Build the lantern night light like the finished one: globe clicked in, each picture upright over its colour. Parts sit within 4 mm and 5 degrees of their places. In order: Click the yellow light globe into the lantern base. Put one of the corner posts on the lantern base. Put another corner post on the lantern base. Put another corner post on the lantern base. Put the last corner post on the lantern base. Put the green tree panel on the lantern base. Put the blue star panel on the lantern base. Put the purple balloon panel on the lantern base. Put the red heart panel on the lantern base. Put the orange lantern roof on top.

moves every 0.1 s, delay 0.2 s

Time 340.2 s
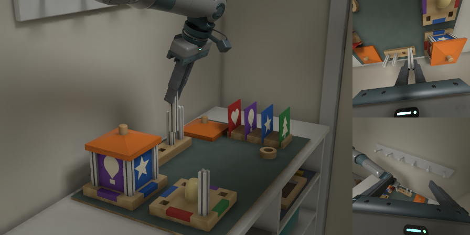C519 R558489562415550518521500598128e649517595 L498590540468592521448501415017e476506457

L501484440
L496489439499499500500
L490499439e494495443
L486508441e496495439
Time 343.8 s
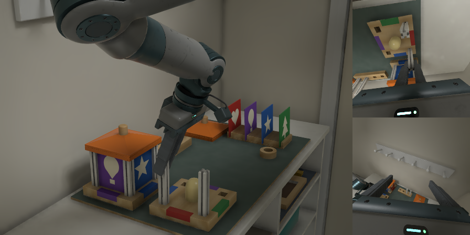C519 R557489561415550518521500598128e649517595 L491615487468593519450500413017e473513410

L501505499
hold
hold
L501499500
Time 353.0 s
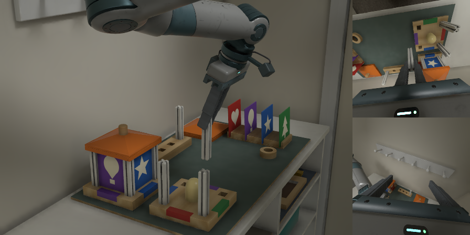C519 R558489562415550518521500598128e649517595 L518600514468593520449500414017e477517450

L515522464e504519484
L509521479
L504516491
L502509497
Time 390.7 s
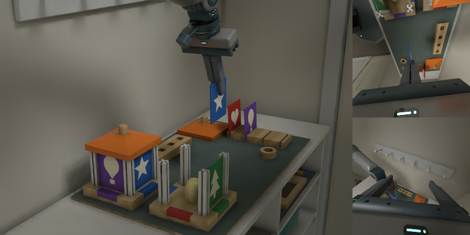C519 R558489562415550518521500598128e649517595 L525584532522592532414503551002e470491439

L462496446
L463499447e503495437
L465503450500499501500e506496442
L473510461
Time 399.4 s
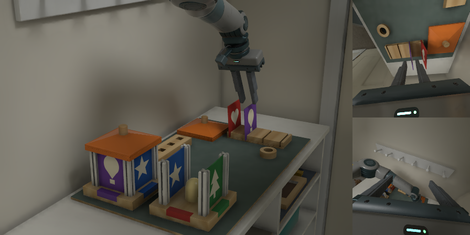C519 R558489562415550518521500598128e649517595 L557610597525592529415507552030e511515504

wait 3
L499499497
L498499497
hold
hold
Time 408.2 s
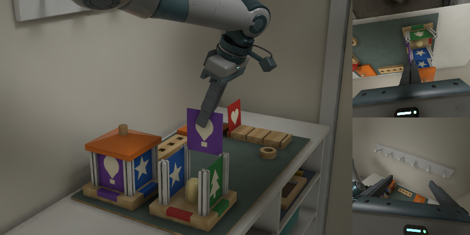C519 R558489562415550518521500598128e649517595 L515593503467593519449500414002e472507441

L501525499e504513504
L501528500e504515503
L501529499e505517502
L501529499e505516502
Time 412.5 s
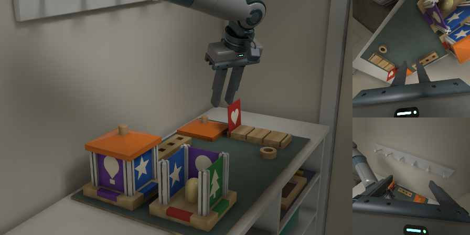C519 R558489562415550518521500598128e649517595 L530593541487592536408502460030e478500466

L510501549501522498500e514490528
L511503548501522499500e517491531
L511504547501523499500
L511506547501523499500
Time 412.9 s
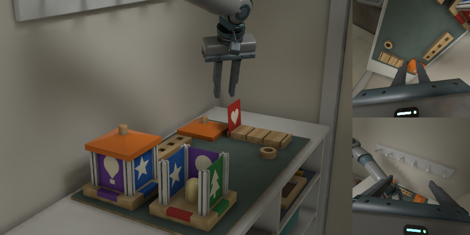C519 R558489562415550518521500598128e649517595 L533593560499592538401505487030e483496476

L510507547501522499500
L510509546501522499500
L511512545501522499500
L512515545501523499500
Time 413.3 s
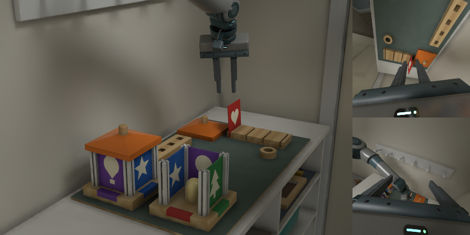C519 R558489562415550518521500598128e649517595 L537595578512592537401506516030e490495487

L512519543501521500500
L512525538501517500500
L512527530500511500500
L510524518500506500500
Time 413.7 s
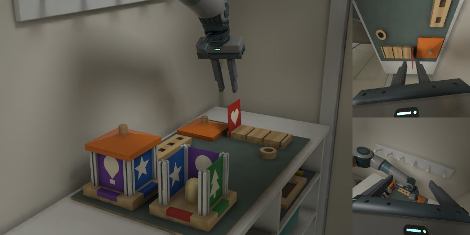C519 R558489562415550518521500598128e649517595 L541602597524592531411508545030e506508501

L506516508
L502508501
hold
hold
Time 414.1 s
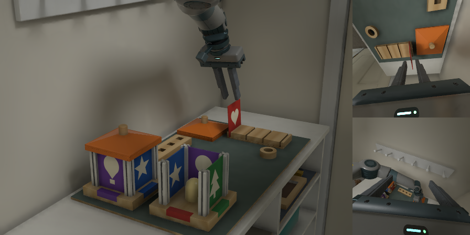C519 R558489562415550518521500598128e649517595 L545610604527592529415508552030e514515506

hold
hold
hold
hold
L500498497
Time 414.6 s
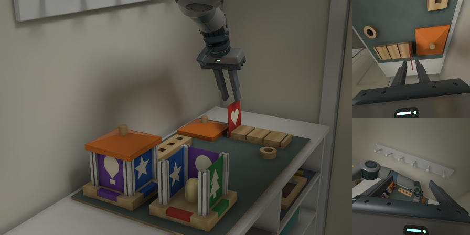C519 R558489562415550518521500598128e649517595 L545611604526592529415508552030e514516506

hold
hold
hold
L501505501
L503511503
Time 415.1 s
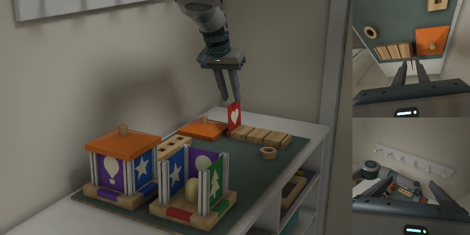C519 R558489562415550518521500598128e649517595 L545611604526592529415508552030e514516506

L507519505
L508523506
L507522506
L506518504
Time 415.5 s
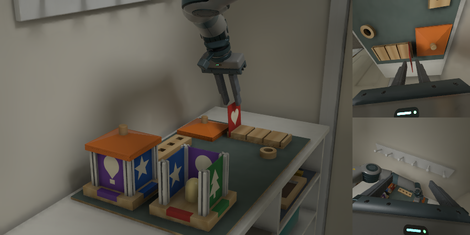C519 R558489562415550518521500598128e649517595 L546615605526592529415508552030e517519507

L504510502
L502505500
hold
hold
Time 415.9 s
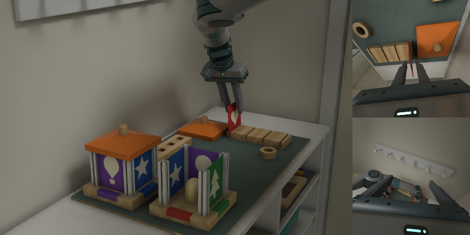C519 R558489562415550518521500598128e649517595 L548622607526592529415508552030e525525509

hold
L501498498500500500470
hold
L500498498
hold
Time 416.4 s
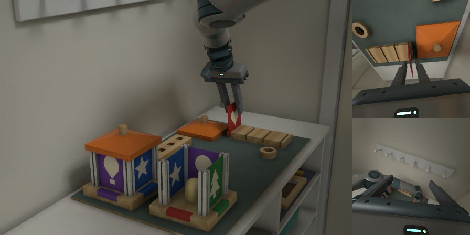C519 R558489562415550518521500598128e649517595 L548622608526592529415508552026e526525509

hold
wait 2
L500498498
L500494498501500501500e499495503
L500489498
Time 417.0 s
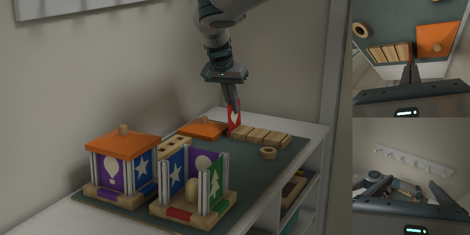C519 R558489562415550518521500598128e649517595 L548622608527592529415508552002e526525510

L499482498
L498475497
L494468490500498500500
L490463479500495500500
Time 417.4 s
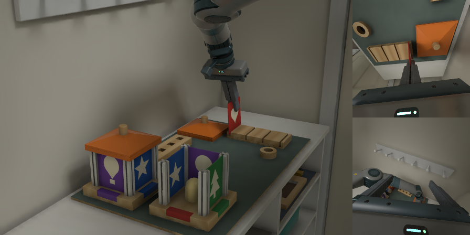C519 R558489562415550518521500598128e649517595 L548618608526592530415507552002e522521509

L486462466500490500500e452460477
L483465455500485500500
L482469448500481500500
L481473445500479500500
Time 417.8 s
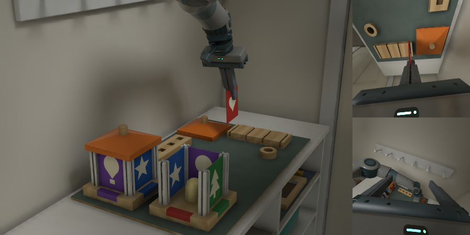C519 R558489562415550518521500598128e649517595 L544608602523592532412506546002e510511504

L481476444499478500500
L480479444499477500500
L480482443499477500500e470482461
L480484442500477501500e473487461
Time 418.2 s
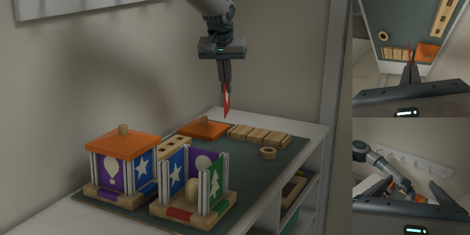C519 R558489562415550518521500598128e649517595 L537597583513592537403505523002e493495491

L480485442500478501500
L479485442499478501500
L479486442499478501500
L479487441499477501500
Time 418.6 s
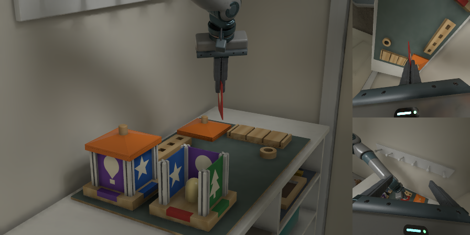C519 R558489562415550518521500598128e649517595 L530591563502592540400504494002e483489476

L480489441499477501500e484501460
L480490440499477501500e486501460
L480491440499477501500e488499461
L480492439499477501500
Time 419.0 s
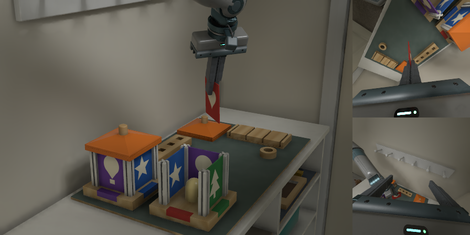C519 R558489562415550518521500598128e649517595 L521586539489592538407504463002e474489456

L480493440499478501500
L480494439498478502500
L480495439498478501500e494503457
L480496439498477501500e496503457
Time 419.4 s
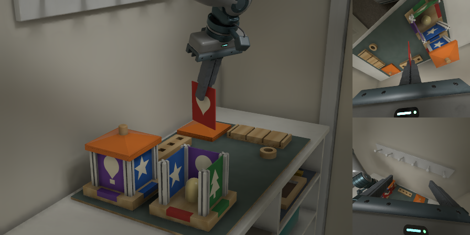C519 R558489562415550518521500598128e649517595 L515583520479592533419503441002e471490444

L481499439499479501500e498503454
L482502439499481501500
L484508447499486501500
L488514460499492500500
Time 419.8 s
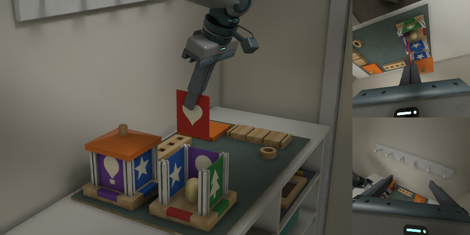C519 R558489561415550518521500598128e649517595 L507582497470592525439501421002e469491427

L494516475499496500500
L498512488
L501507496
hold
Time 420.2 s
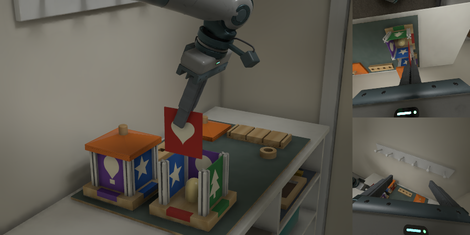C519 R557489561415550518521500598128e649517595 L502586481467592520450500414002e470494411

hold
hold
hold
hold
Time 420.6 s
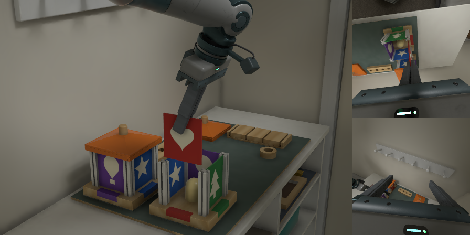C519 R557489562415550518521500598128e649517595 L502588481467592519450500413002e470496410

L502499500
L503499501
hold
hold
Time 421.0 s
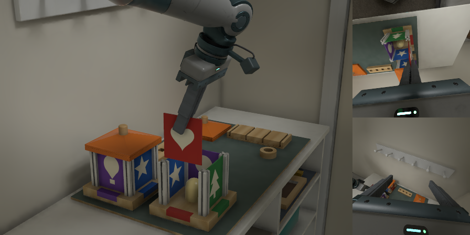C519 R557489561415550518521500598128e649517595 L502588480467592519450500413002e470496411

hold
L501499500
L501501500
L501504500
L501506500
L501506500
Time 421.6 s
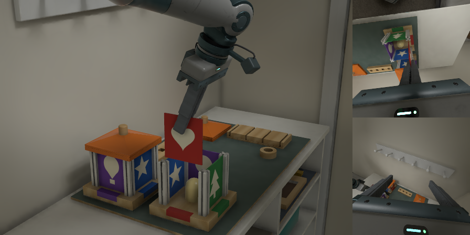C519 R557489561415550518521500598128e649517595 L502589481467592519450500413002e470496411

L501505501
L502505500
L502505500e500501507
L502505499
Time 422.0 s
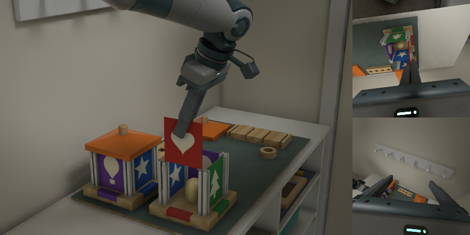C519 R557489561415550518521500598128e649517595 L502591481467592519450500413002e470498412

L501503500
L501501500
hold
hold
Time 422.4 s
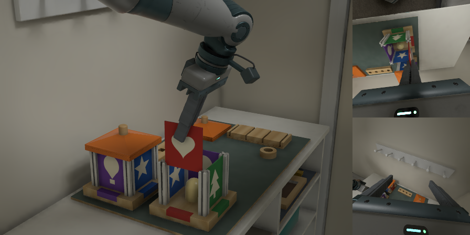C519 R557489561415550518521500598128e649517595 L502593481467592519450500413002e470498413

L501505499
L501512499
L501520499
L502524500
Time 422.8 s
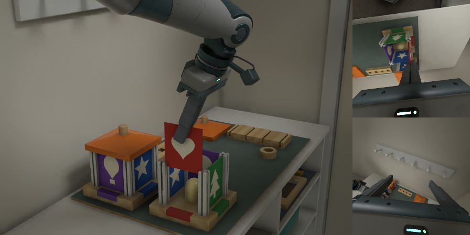C519 R558489561415550518521500598128e649517595 L502595481467592519450500413002e470499413

L501527500
L501528500e502514510
L501529499e502514510
L502528499e502514509
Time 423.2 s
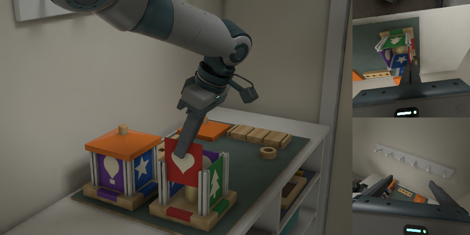C519 R557489561415550518521500598128e649517595 L502604481467592519450500413002e470503415

L502525499e503515508
L501522499e503513507
L501515499e502508506
L501508500
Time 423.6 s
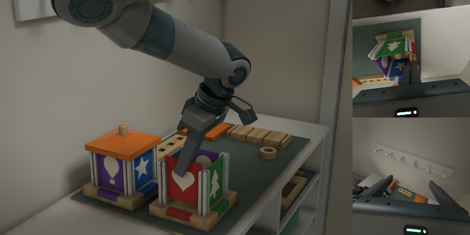C519 R557489561415550518521500598128e649517595 L502615481467592519450500413002e471510418

hold
hold
hold
hold
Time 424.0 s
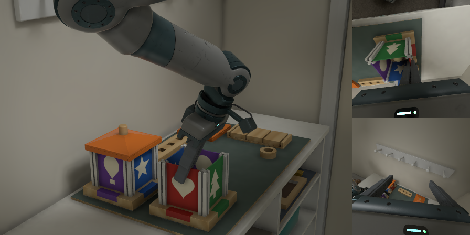C519 R558489561415550518521500598128e649517595 L502617481467592519450500413002e472511419

L501499500
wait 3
L501499499500500500528
hold
hold
L501499500
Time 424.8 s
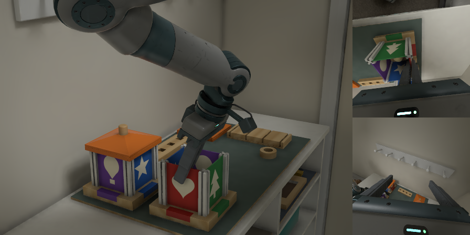C519 R557489561415550518521500598128e649517595 L502617481467592519450500413020e472511419

hold
hold
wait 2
L503496498
L505490497
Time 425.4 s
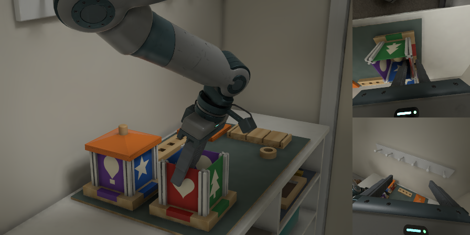C519 R557489561415550518521500598128e649517595 L502617481467592519450500413030e472511419

L507482496
L511473495
L513469500500501501500e498490504
L514473513e497491519
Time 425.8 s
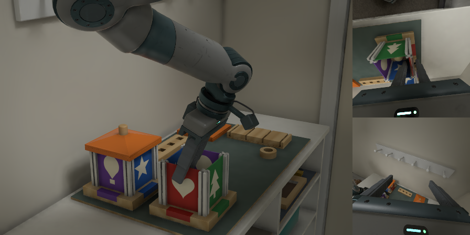C519 R557489561415550518521500598128e649517595 L503614480467592519450500413030e471510418

L513480530500503500500e499494535
L513487548500506500500e500496548
L513493559500509500500e503497556
L514496564500511500500e506497559
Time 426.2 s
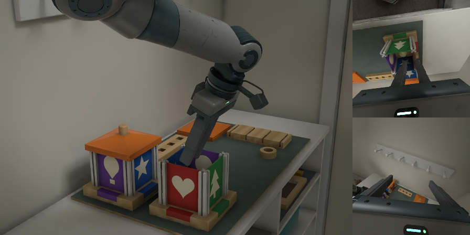C519 R558489561415550518521500598128e649517595 L508605484467592520449500414030e471507423

L513499566500512501518e508497557
L512500565501512501500e511497554
L512502565501512500500e513497551
L511503565501512500500e514497548
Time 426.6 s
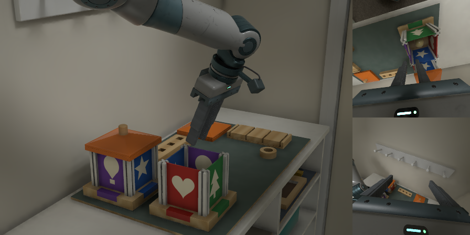C519 R557489562415550518521500598128e649517595 L512604507469592524438499421035e472506443

L510504565501513500500e516499545
L510505565501513500500e518498545
L510505565501513500500
L510506565501512500500
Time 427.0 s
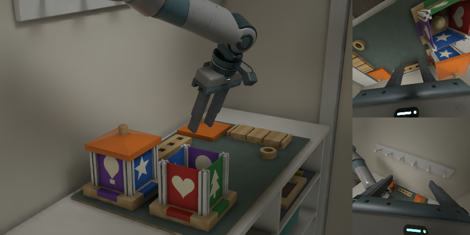C519 R558489562415550518521500598128e649517595 L516605531473592528427499432048e477505462

L509507565501512500500
L509508565501512500500e526503541
L509509564501513500500e528504540
L508509564501513500500e531505540
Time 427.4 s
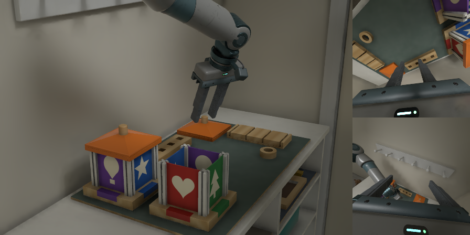C519 R558489562415550518521500598128e649517595 L519608555478592533417500444048e485505477

L508511563501513500500e534510539
L508512563501512501500e537512537
L507514562501512501500e542519537
L506517560501511500500e546524535
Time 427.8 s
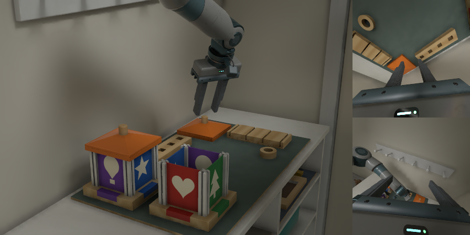C519 R558489562415550518521500598128e649517595 L522612579484592536409500458048e496506492

L505519554501508500500
L503519543501505500500
L501518528
L499514514501501501500
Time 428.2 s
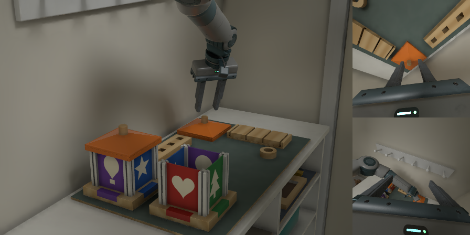C519 R558489562415550518521500598128e649517595 L524618602489592538404500471048e512513505

L499509504
hold
hold
hold
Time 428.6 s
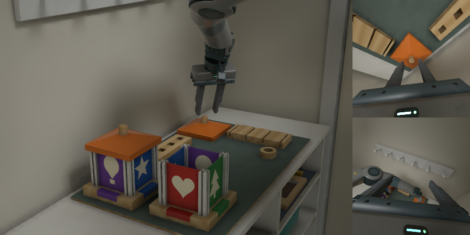C519 R558489562415550518521500598128e649517595 L525624611489592539404500473048e523521510

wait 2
L500499498
L499499497
L499499496
hold
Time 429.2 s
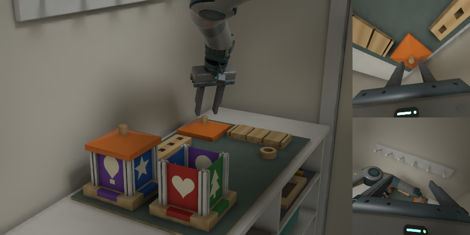C519 R558489562415550518521500598128e649517595 L524624611489592539404499473048e523521510

hold
hold
L500505502
L499512505500500499500
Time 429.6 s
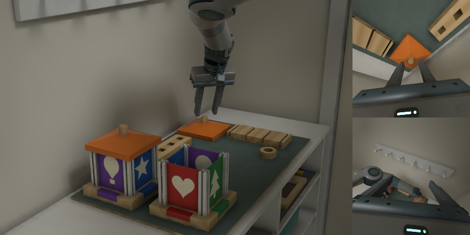C519 R558489562415550518521500598128e649517595 L524624610489592539404499473048e522521509

L499517506
L498516506
L499511503
hold
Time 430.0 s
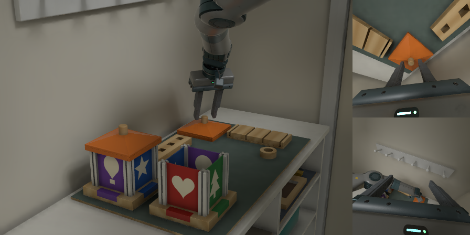C519 R558489562415550518521500598128e649517595 L524629612490592538404501473048e527525510

hold
L500499498
hold
L501498498501500500460
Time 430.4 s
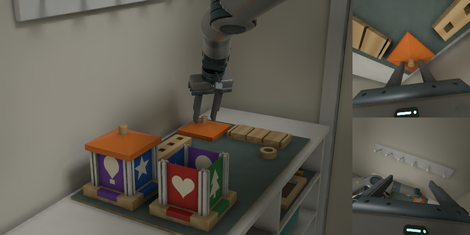C519 R558489562415550518521500598128e649517595 L523631613490592539404500473048e533529512

L501498497501500500460
L500498497500500500460
L500498497500500500479
hold
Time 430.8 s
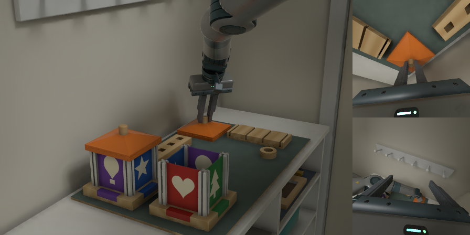C519 R558489562415550518521500598128e649517595 L523631614490591539404501473021e533529511

hold
hold
L501497497
L501496497
L500491497
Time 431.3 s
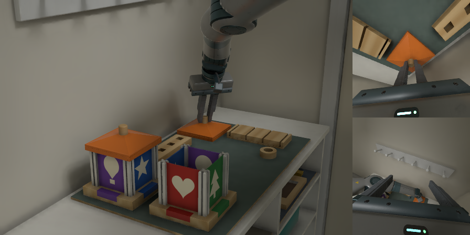C519 R558489562415550518521500598128e649517595 L523631614490592539404500473021e533529512

L500485496
L499475489e472478496
L498467481
L497463468
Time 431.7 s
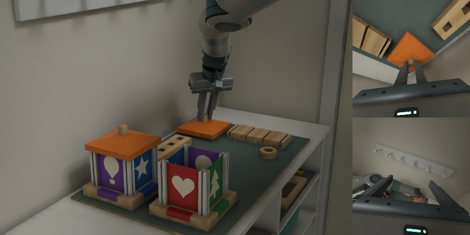C519 R558489562415550518521500598128e649517595 L523629613490591539404500473021e530527511

L496463457
L495465448500499499500
L495468443e451465467
L494471439
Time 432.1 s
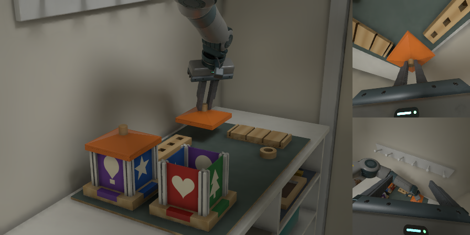C519 R558489562415550518521500598128e649517595 L522616602489591540404500473021e512514505

L494473438499499500500
L494476437
L494477437
L493479436e469484456
